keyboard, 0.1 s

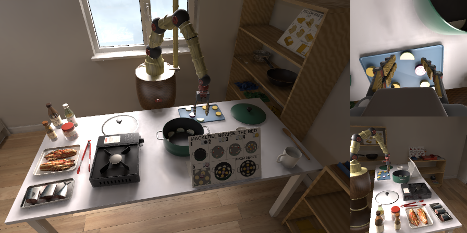R 190 929 1185, -1 100 -1, -100 -2 -7, 76. Base. Camera 1022, 0 63 77, 100 1 0

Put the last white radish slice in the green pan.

> d1 f5 w5 e1
